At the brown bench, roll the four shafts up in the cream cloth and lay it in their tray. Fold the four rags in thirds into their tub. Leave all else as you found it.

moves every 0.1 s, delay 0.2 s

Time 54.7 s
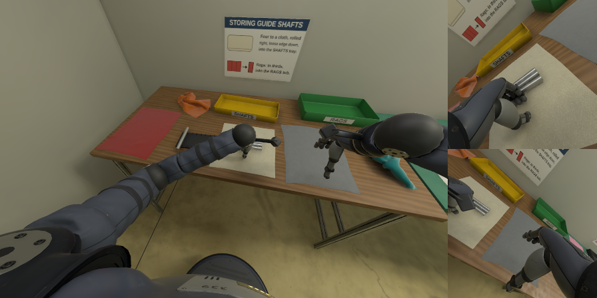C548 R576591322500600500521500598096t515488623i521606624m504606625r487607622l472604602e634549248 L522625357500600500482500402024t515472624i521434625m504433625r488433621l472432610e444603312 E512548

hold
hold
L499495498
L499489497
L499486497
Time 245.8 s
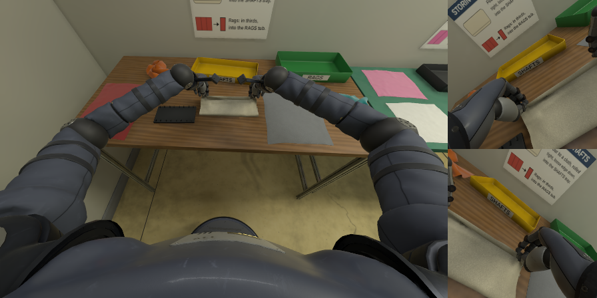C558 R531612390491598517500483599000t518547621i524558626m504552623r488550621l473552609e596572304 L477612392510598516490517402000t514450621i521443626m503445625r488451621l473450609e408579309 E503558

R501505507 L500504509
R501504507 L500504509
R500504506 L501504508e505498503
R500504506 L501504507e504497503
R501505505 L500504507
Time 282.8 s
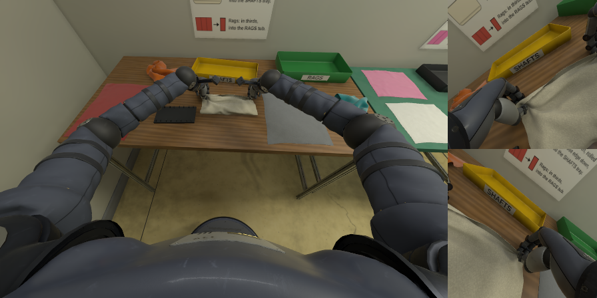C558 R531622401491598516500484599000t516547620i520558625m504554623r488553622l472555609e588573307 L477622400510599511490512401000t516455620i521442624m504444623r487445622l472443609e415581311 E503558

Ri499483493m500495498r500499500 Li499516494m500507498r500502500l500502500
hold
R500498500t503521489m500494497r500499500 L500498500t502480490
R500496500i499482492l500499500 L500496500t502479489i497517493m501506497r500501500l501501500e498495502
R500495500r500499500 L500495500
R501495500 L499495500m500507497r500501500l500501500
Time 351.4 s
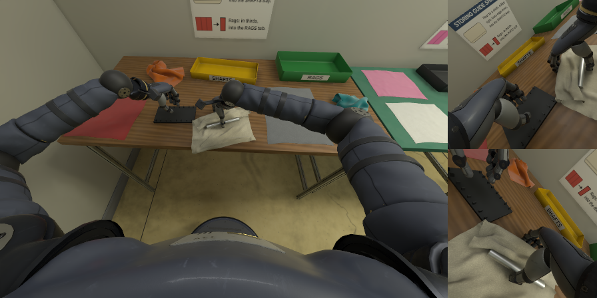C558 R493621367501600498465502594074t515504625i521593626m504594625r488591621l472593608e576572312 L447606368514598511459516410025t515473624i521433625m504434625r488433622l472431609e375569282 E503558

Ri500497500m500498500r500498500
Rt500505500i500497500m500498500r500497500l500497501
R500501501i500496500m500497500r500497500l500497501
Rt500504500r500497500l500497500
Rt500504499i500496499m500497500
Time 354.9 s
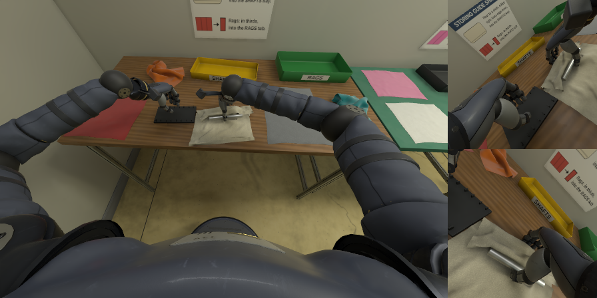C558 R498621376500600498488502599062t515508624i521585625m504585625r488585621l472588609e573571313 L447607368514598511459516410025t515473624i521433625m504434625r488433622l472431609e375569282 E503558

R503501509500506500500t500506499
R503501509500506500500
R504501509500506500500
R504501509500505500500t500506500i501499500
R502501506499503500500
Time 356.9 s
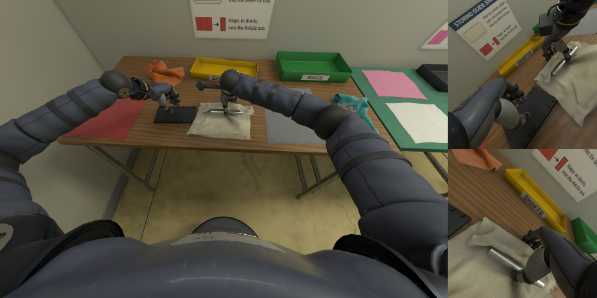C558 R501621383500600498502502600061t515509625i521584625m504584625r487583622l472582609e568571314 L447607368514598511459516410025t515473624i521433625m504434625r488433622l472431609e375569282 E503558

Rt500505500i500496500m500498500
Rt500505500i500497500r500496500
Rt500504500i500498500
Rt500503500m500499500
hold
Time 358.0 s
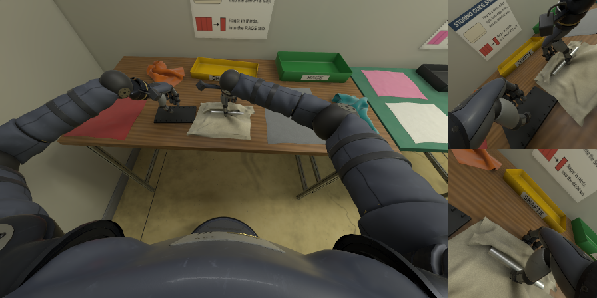C558 R501621383500600498502502600062t515507624i521584625m504584625r487581622l472581609e568571314 L447607368514598511459516410025t515473624i521433625m504434625r488433622l472431609e375569282 E503558

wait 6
Rt500504500
hold
hold
hold
Rt500505500
hold
hold
hold
hold
Rt500504500
hold
R501501499
R504501499
R507501499
R508501500
R508501500
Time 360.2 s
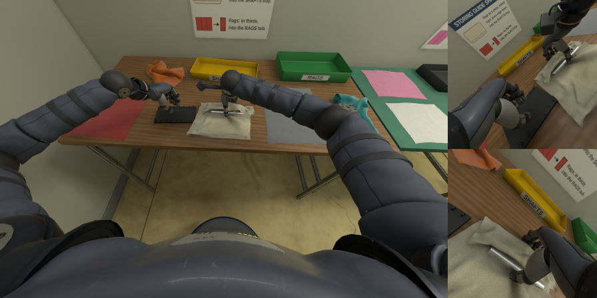C558 R502621382500600498501502600062t516507624i521584625m505583625r487581622l472581609e570571314 L447607368514598511459516410025t515473624i521433625m504434625r488433622l472431609e375569282 E503558

R508501500
R508501500t499504500
R508501500
R508501500t499503500i500499500
R508501499
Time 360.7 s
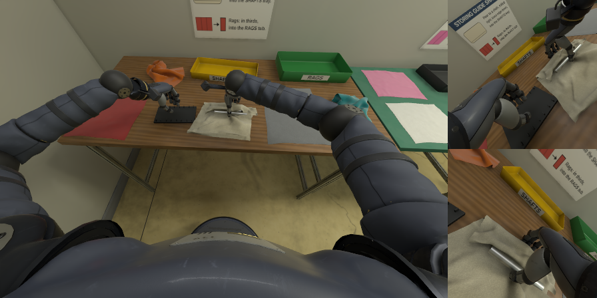C558 R505621382500600498501502600062t516507624i521584625m505583625r487580622l472581609e572571313 L447607368514598511459516410025t515473624i521433625m504434625r488433622l472431609e375569282 E503558

R507501499
Rt499504500i499498500
Rt499505500
hold
hold
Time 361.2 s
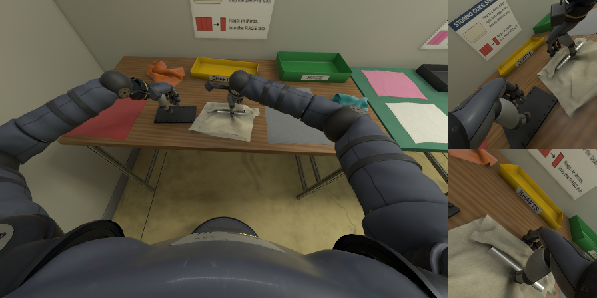C558 R508621382500600498501502600062t516507624i521584625m505583625r487580622l472581609e575571313 L447607368514598511459516410025t515473624i521433625m504434625r488433622l472431609e375569282 E503558

R501500502503501500500e501497501
R502498504507502500500t499503500i500499500m499501500r501500500l500502500
R501495506510502500500t499496500i500507500m499509500r500510500l500509499
R500493506513501500500t499498500i500504500m500505500r500509500l501507500
R500492506514500499500t500490500i500512500m500512500r500516500l500514496
R500493505513500499500t501486499i500514500m500517500r500517500l500516494
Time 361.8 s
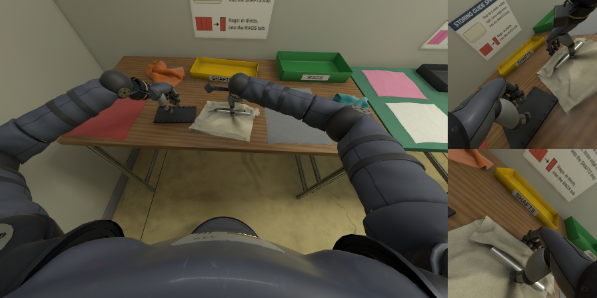C558 R508620384500600509504491600068t515505624i521588626m504588625r487585622l472586609e577571312 L447606368514598511459516410025t515473624i521433625m504434625r488433622l472431609e375569282 E503558

R500496506508500500500t501483497
R500499507t500490498i500507499r500509499l500508496
R501500508t500496500i500503499
R500500508i500503499
R500499508
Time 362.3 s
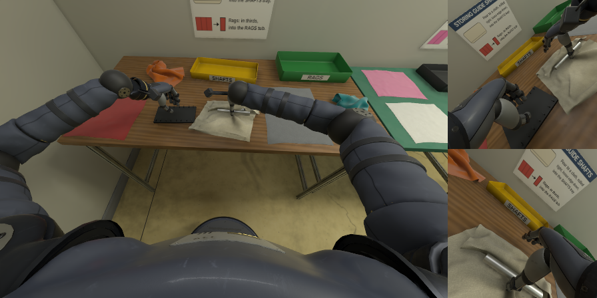C558 R508618388501597524504476597096t515487622i521603625m504606625r487605622l472604602e577572312 L447606368514598511459516410025t515473624i521433625m504434625r488433622l472431609e375569282 E503558

R500499507t500503501
R501500508
R501501508t499503501
R501500508501500500500t499503501
R501500507
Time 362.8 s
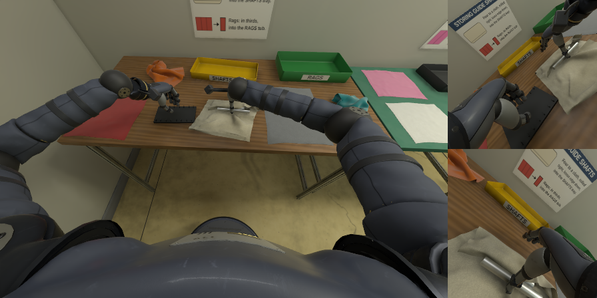C558 R508618392501597523504477597096t515487622i521606624m504606625r487606621l472605602e575572312 L447606368514598511459516410025t515473624i521433625m504434625r488433622l472431609e375569282 E503558

R501500508t500503501
R500500507t501503501e496496502
R500500505
hold
Rt501501500
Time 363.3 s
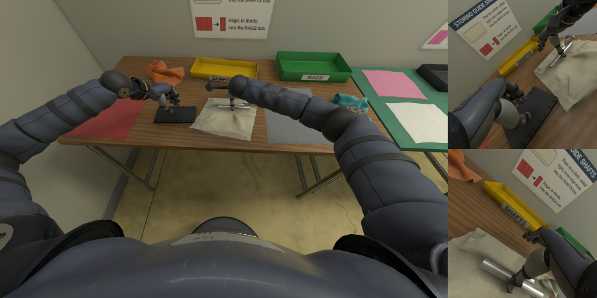C558 R508618396501597524503476597096t515488623i521606624m504606625r487606621l472605602e573571313 L447607368514598511459516410025t515473624i521433625m504434625r488433622l472431609e375569282 E503558

Rt500499499
Rt500498499
Rt500497498
Rt500500501
Rt500502502
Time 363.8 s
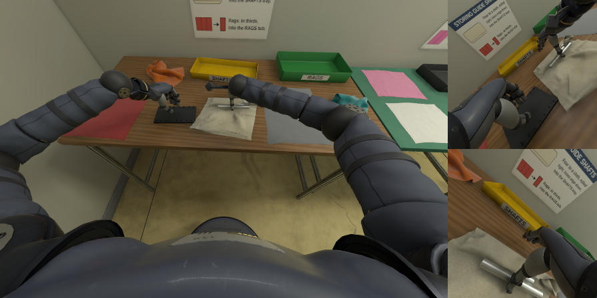C558 R509618396501597524503476597096t515486622i521606624m504606625r487606621l472605602e573571313 L447607368514598511459516410025t515473624i521433625m504434625r488433622l472431609e375569282 E503558

hold
hold
hold
R489498484498503500500i500499500m500498500r500498500l500498501
R478497467496506500500i500491501m500491500r500490500l500493504
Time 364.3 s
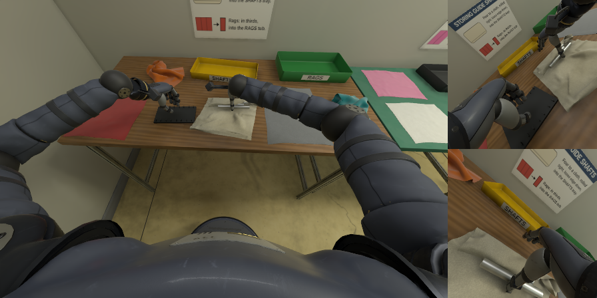C558 R509618396501597524503476597096t515487623i521606624m504606625r487606621l472605602e573571313 L447607368514598511459516410025t515473624i521433625m504434625r488433622l472431609e375569282 E503558

R473499460496507500500i500487501m500488500r500488500l500491504
R476502464495506500500i500493500m500489500r500489500e486502502
R485503478495504500500i500495500m500495500r500495500l500499501
R494502492496501501500t500510502i500498500m501500500l500498501
R500503499496500501500t500521504i500492501m500498500
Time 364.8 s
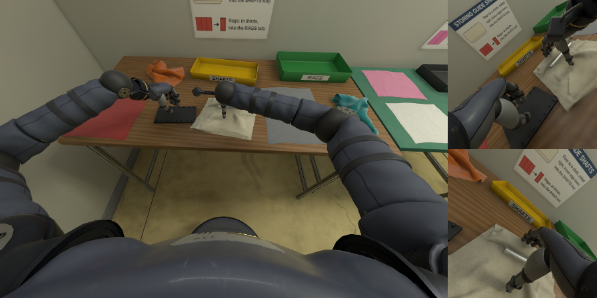C558 R500618382502598518512482598092t515488623i521594625m504594625r487594621l472596606e569573314 L447607368514598511459516410025t515473624i521433625m504434625r488433622l472431609e375569282 E503558

R501502500496500500500t500508501i500499500m500499500
R499501499497500500500t500502499i500501500
hold
Rt500501499
Rt500509501i500494500m500496500r500493500l500494502
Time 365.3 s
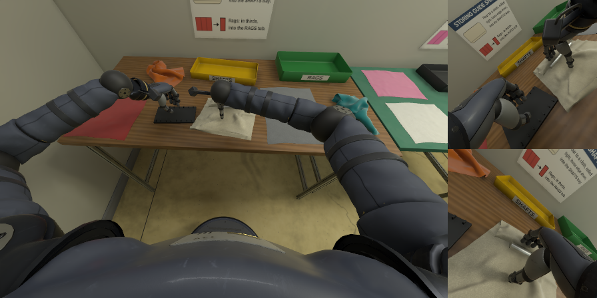C558 R498619379502599512514488598077t515500625i521591626m504592625r487593622l472594607e567572314 L447607368514598511459516410025t515473624i521433625m504434625r488433622l472431609e375569282 E503558

Rt500501500i500501500m500499500r500499500l500499501
R501500501t500499500r500501500l500501500
R501501504t500497499m500501500
R501501507t500499500m500501500
R501500507
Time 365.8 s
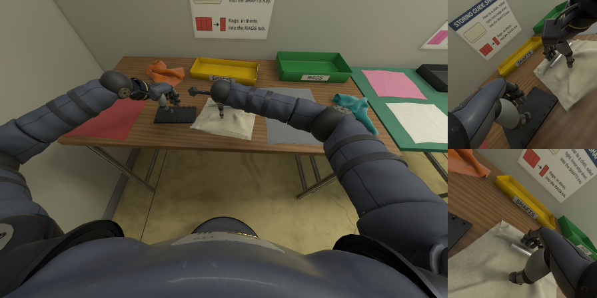C558 R498619380502599511514488598075t515502625i521592626m504591625r487591622l472593608e567572314 L447607368514598511459516410025t515473624i521433625m504434625r488433622l472431609e375569282 E503558

R501500507i500499500
R501500508
R502500508
R500500500500500500500r500501500l500501500
Ri500501500
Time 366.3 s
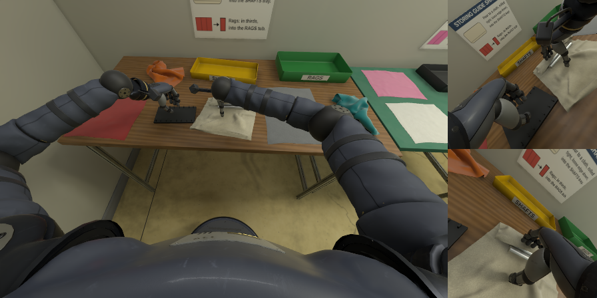C558 R498619384502599512514488598075t515502625i521592625m504591625r487592622l472594608e566572314 L447607368514598511459516410025t515473624i521433625m504434625r488433622l472431609e375569282 E503558

hold
hold
hold
hold
hold
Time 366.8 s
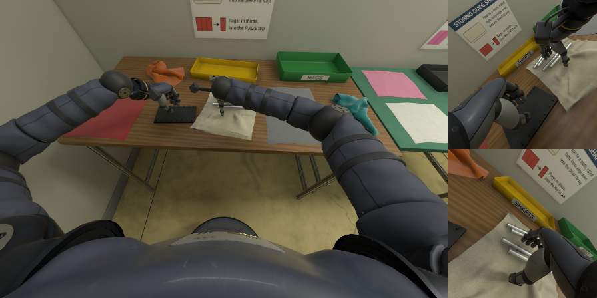C558 R498619384502599512514488598076t515502625i521592626m504592625r487593622l472593608e566572314 L447607368514598511459516410025t515473624i521433625m504434625r488433622l472431609e375569282 E503558

hold
hold
hold
R502493503496498500500t500495500i500504500m500505500r500505500l500505498
R503487508492496501500
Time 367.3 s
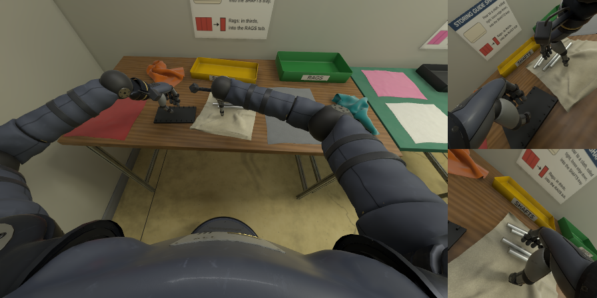C558 R498619384502599512514488598076t515502625i521592626m504592625r487593622l472593608e566572314 L447607368514598511459516410025t515473624i521433625m504434625r488433622l472431609e375569282 E503558

R505489518493495501500t500492500i500508500m500509500r500508500l500507496
R505497526496494500500t500496500i500504500m500504500r500504500l500504498
R505501530497494500500t500492498i500508498m500509500r500509500l500507496
R505502530497495501500m500506500r500506500
R505503523495496500500i500505499l499505497
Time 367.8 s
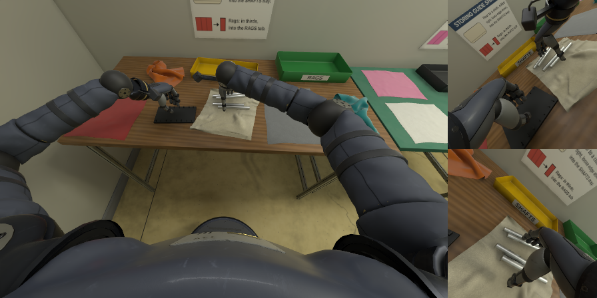C558 R500615392501600502505498600092t515493625i521600626m504600625r487601622l473599605e562568316 L447607368514598511459516410025t515473624i521433625m504434625r488433622l472431609e375569282 E503558

R503505515493497500500
R501507508492498500500
R500508503492500500500e479492500
Re489493501
R501501500499500500500
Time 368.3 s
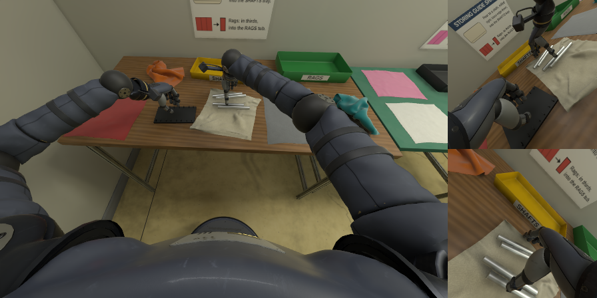C558 R502618400500600491499509600096t515488623i521606624m504606625r487606622l472602604e552566316 L447607368514598511459516410025t515473624i521433625m504434625r488433622l472431609e375569282 E503558

R501500500
hold
hold
R499500497
R499500494
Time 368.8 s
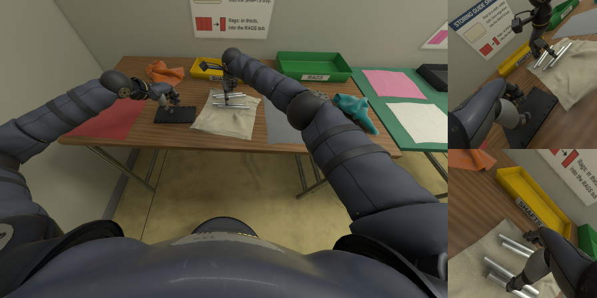C558 R502619400500599487500513599096t515488623i521606624m504606625r487606622l472602604e549564316 L447606368514598511459516410025t515473624i521433625m504434625r488433622l472431609e375569282 E503558

R500500492500501500500e510499501
R501500493
R500499493
R500500493
R500500493500501500500
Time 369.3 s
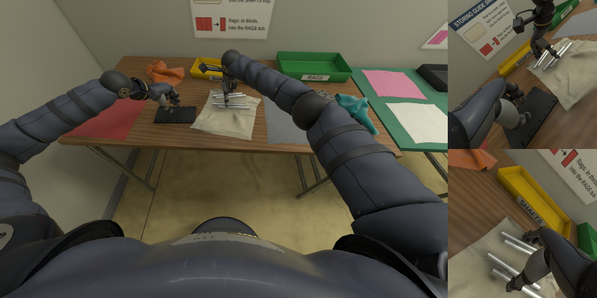C558 R501619397500599487500513599096t515488623i521606624m504606625r487606622l472602604e554564317 L447607368514598511459516410025t515473624i521433625m504434625r488433622l472431609e375569282 E503558

R500500493
R500500492
R500500493
R499500493500501500500
R499500493500502500500
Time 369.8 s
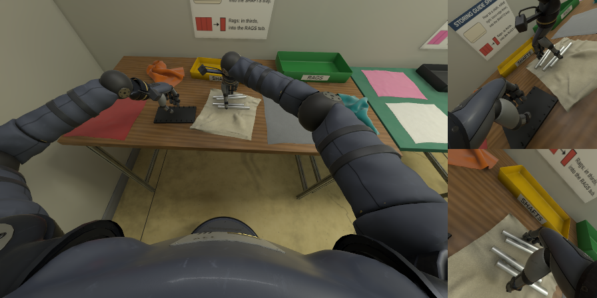C558 R501619393500599488501512599096t515488623i521606624m504606625r487607622l472602603e558565316 L447607368514598511459516410025t515473624i521433625m504434625r488433622l472431609e375569282 E503558

R499500493501502500500
R499501493501502500500
R499501493501502500500
R499501493
R499500492500502500500
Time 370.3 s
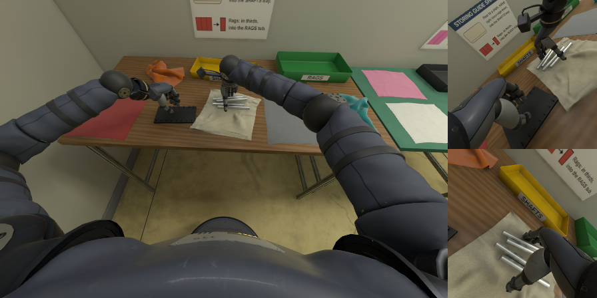C558 R501619390500599489505511599096t515488623i521606624m504606625r487607622l472602603e561566316 L447607368514598511459516410025t515473624i521433625m504434625r488433622l472431609e375569282 E503558

R499500492500502500500
R499501493501502500500
R499501493501502500500
R499501493501502500500
R500500493501502500500
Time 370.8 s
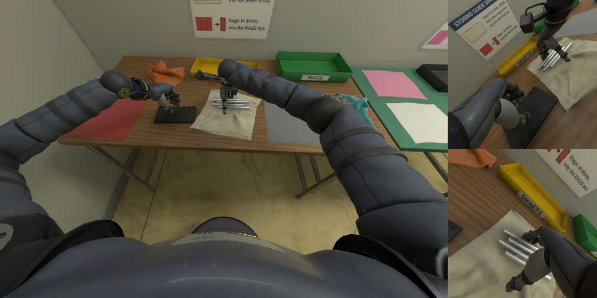C558 R500619386499600491508509599096t515488623i521606624m504607625r487607622l472602603e563567316 L447607368514598511459516410025t515473624i521433625m504434625r488433622l472431609e375569282 E503558

R500500495
hold
hold
hold
hold
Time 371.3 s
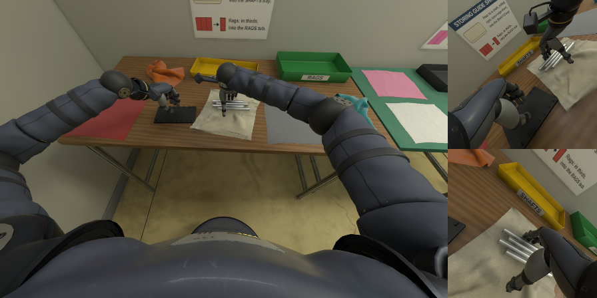C558 R500620384499600492510508599096t515488623i521606624m504607625r487607622l472603603e564567315 L447607368514598511459516410025t515473624i521433625m504434625r488433622l472431609e375569282 E503558

hold
R500499501
hold
R500499500
hold
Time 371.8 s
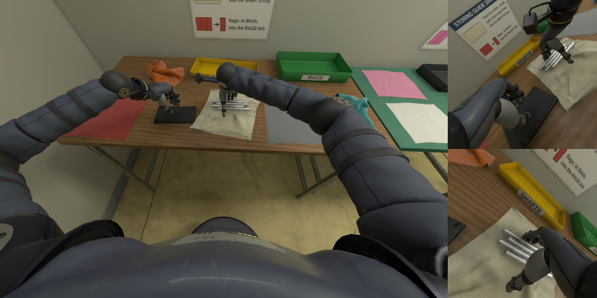C558 R500619384499600492510508599096t515488623i521606624m504606625r487607622l472603603e564567316 L447607368514598511459516410025t515473624i521433625m504434625r488433622l472431609e375569282 E503558

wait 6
R501500498500501500500t500502501i500498501m500498500r500498500l500499500
R502500496500503500500t500504501i500496501m500496500r500496500l500498501
R502501495500503500500t500508502i500498500m500499500r500496500e503498500
R502501494501503500500t500514503i500497501m500498501r500496500l499500500
R502500494501503500500t500510502i500498501m500498500r500497500
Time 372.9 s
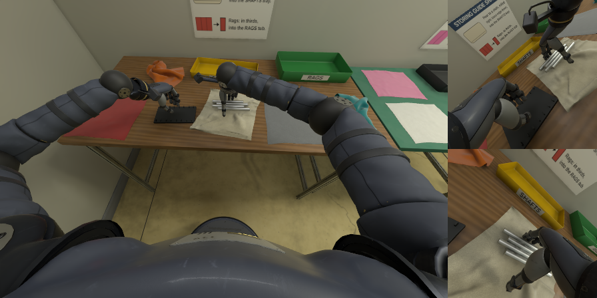C558 R500619383499600492513508599096t515491624i521603625m504604625r487604622l473600605e565567315 L447607368514598511459516410025t515473624i521433625m504434625r488433622l472431609e375569282 E503558

R502501494500503500500t500508501i500497501r500499500l499500500
R501501494500503500500r500499500
R501501494501503500500m500499500r500499500l500501500
R501501493502502499500t500501499i500499500m500499500l500501500
R500501493502502499500t500501499m500498500
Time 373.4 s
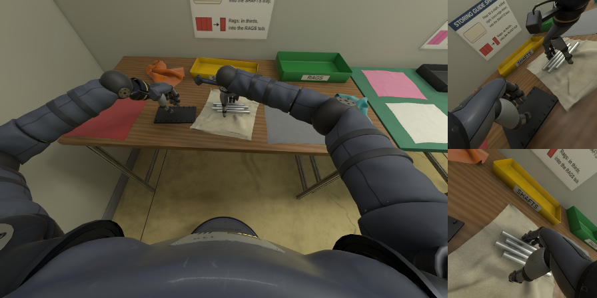C558 R501620380498600493518507598083t515504626i521600626m504602625r487601621l472597606e567568315 L447607368514598511459516410025t515473624i521433625m504434625r488433622l472431609e375569282 E503558

R500501493501503500500t500502500i500498501r500498500l500499500
R500502493501503500500t500503500i500497501m500497501l500498501
R500502494502501500500i500497500m500497500
R500501495502500499500r500498501
R501500497t500501500i500499500m500498500
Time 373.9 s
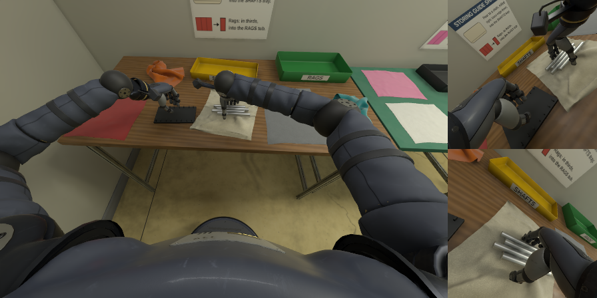C558 R501620377499600497522503597077t515506625i521597627m504600626r488600621l473595607e568569315 L447607368514598511459516410025t515473624i521433625m504434625r488433622l472431609e375569282 E503558

Rt500503500i500498500m500497500l500499500
Rt500502500m500498500
R500500500r500501500
Rt500502499i500498500m500498500r500501500l500499501
Rt500504499i500498500
